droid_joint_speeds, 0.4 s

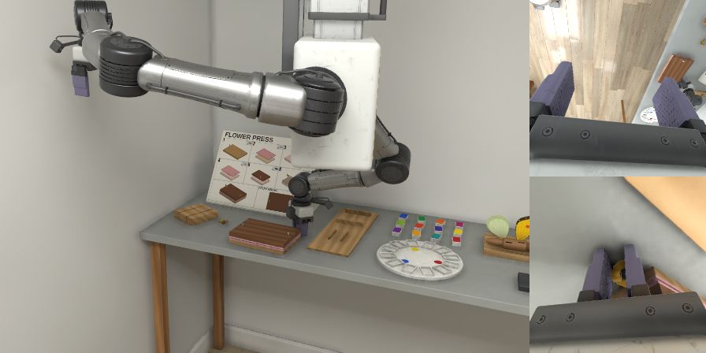R joints -44 16 25 109 30 -73 -47, 95 -461 12, 0 0 -100, -48 88 0, 18. L joints 99 7 -79 67 -86 101 45, 595 -18 560, 4 -6 -100, -27 -96 5, 94. Torso joints 681. Base. Camera -1 1304 774, 12 -95 -30, -99 -13 1

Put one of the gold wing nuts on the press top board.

[0.04, 0.11, 0.00, -0.07, -0.09, -0.15, 0.06, 0.82, 0.00, 0.00, 0.00, 0.00, 0.00, 0.00, 0.00, 0.00, 0.000, 0.000, 0.000, 0.000]
